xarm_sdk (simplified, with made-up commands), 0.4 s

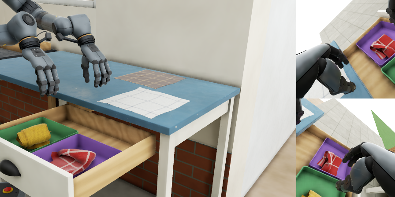R 426 -270 896, -1 0 -100, 61 -79 0, 49, tips 17 14 123, 27 80 125, 6 80 125, -16 80 121. L 573 -153 890, -1 0 -100, -62 78 1, 50, tips 17 -14 124, 27 -80 124, 6 -80 125, -16 -80 121. Base. Camera 607 -1308 1213, 14 94 -32, 99 -14 4
right.set_servo_cartesian([426.4, -269.5, 895.8, -179.7, 0.3, 37.5])
right.set_gripper_position(437)
right.move_thumb(16.8, 13.9, 123.4)
right.move_index(26.5, 79.6, 124.9)
right.move_middle(5.6, 80.0, 124.6)
right.move_ring(-15.5, 80.0, 120.9)
left.set_servo_cartesian([572.7, -153.1, 889.8, 179.4, -0.4, -141.6])
left.set_gripper_position(439)
left.move_thumb(16.6, -13.7, 123.6)
left.move_index(26.6, -79.8, 124.4)
left.move_middle(5.6, -79.7, 124.5)
left.move_ring(-15.6, -80.4, 120.8)
base.move(0.0, 0.0, 0.0)

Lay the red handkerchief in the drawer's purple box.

right.set_servo_cartesian([428.5, -269.5, 894.6, -179.6, 0.5, 37.5])
right.move_thumb(16.9, 13.8, 123.4)
right.move_index(26.5, 79.7, 124.9)
right.move_ring(-15.6, 80.2, 120.9)
left.set_servo_cartesian([574.8, -153.2, 888.4, 179.3, -0.6, -141.6])
left.set_gripper_position(440)
left.move_thumb(16.7, -13.5, 123.6)
left.move_index(26.7, -79.9, 124.4)
left.move_middle(5.6, -79.8, 124.5)
left.move_ring(-15.7, -80.5, 120.8)
base.move(68.9, 1.1, 2.3)
